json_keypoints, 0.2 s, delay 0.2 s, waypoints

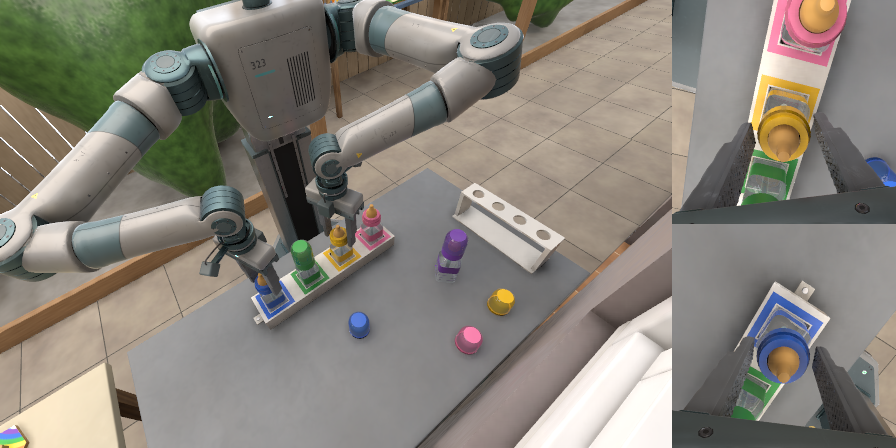R 437 -278 133, -1 0 -100, -89 -46 0, 61. L 422 -56 133, 0 0 -100, 90 44 0, 61. Base. Camera 863 -262 760, -59 27 -76, 52 85 -10
{"right": {"points": [437.4, -278.1, 253.2, 472.8, -259.2, 133.1, 400.8, -296.3, 133.4]}, "left": {"points": [422.4, -55.5, 252.5, 458.7, -37.6, 132.4, 385.7, -73.8, 132.6]}, "base": [0.0, 0.0, 0.000]}

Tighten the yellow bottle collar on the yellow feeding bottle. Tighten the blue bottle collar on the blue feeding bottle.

{"right": {"points": [438.4, -276.9, 252.2, 439.0, -236.7, 132.2, 436.4, -317.7, 132.3]}, "left": {"points": [423.3, -55.6, 252.1, 425.0, -15.2, 132.0, 421.1, -96.6, 132.2]}, "base": [0.4, 0.0, -0.001]}
